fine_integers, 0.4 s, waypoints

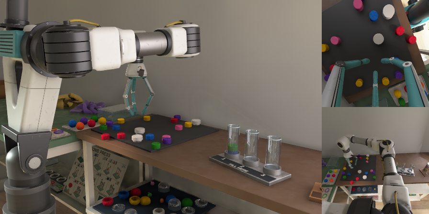R 521 162 78, 0 -1 -100, -60 80 0, 41, tips 0 -27 199, 23 14 200, -23 13 199. Base. Camera -293 -916 388, 64 73 -21, 75 -66 0
52084,16182,7805,9971,-29746,61,4114,0,-2709,19927,2322,1379,19987,-2322,1342,19949,0,0,0

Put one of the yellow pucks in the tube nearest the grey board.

51678,27063,5488,10007,-29819,-4,4092,0,-2674,20000,2337,1312,19980,-2312,1327,19942,4,-17,2
